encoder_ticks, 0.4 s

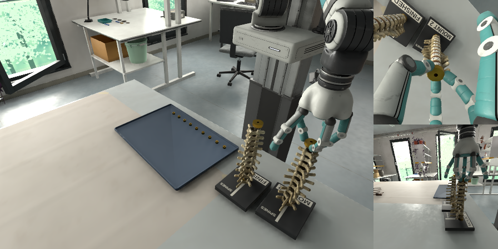R joints -51 49 68 0 63 -33, 487 519 254, 0 -1 -100, 11 99 -1, 21, tips 0 -17 146, 91 -29 145, 12 15 146, -11 15 146, -89 -29 145. Torso joints 887. Base. Camera 974 721 626, -45 -68 -59, -83 56 -2
1473,2601,2827,2046,2765,1671,21,0,-17,146,91,-29,145,12,15,146,-11,15,146,-89,-29,145,887,0,0,2048

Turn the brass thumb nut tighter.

1475,2601,2825,2050,2766,2201,6,0,1,135,90,-29,145,0,3,137,-1,1,136,-89,-29,145,887,0,0,2048
